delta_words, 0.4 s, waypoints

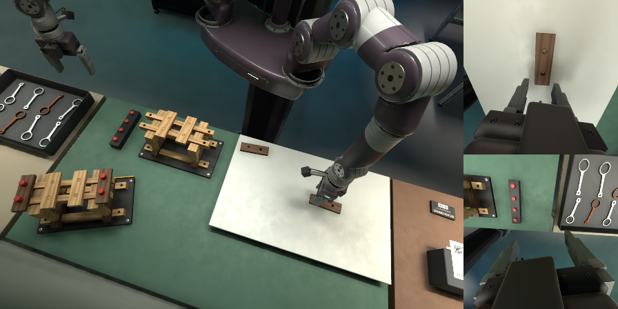R -488 595 628, 0 100 0, -100 0 4, 94. L 337 770 266, 0 100 0, -46 0 -89, 48. Base. Camera 819, 5 88 47, 100 -5 0

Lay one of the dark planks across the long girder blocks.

R right 0 L right 41 down 18 near 19 ccw 7 B500500500
